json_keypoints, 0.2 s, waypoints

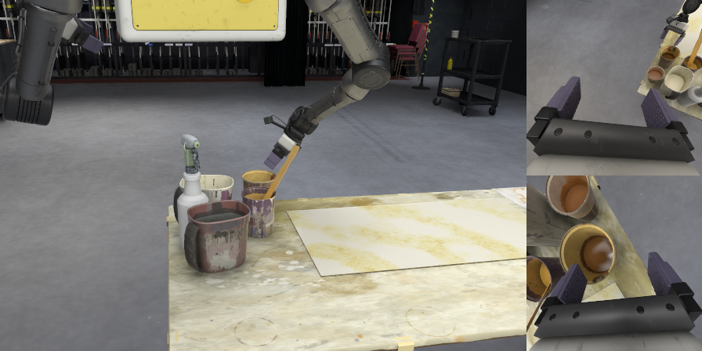R 448 -334 171, 24 52 -82, 84 -54 -9, 94. L 550 207 565, 40 -77 -50, -90 -24 -36, 94. Base. Camera -917 187 665, 88 -31 -35, -33 -94 2
{"right": {"points": [418.4, -395.9, 269.6, 399.7, -303.2, 176.3, 495.4, -364.4, 166.1]}, "left": {"points": [502.3, 298.7, 625.4, 498.8, 193.3, 544.7, 601.8, 220.5, 585.3]}, "base": [0.0, 0.0, 0.000]}

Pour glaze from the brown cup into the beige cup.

{"right": {"points": [421.6, -383.3, 253.0, 419.7, -301.3, 157.9, 481.8, -341.0, 151.2]}, "left": {"points": [502.3, 298.9, 625.5, 498.8, 193.5, 544.7, 601.8, 220.7, 585.4]}, "base": [-0.1, 0.0, 0.000]}
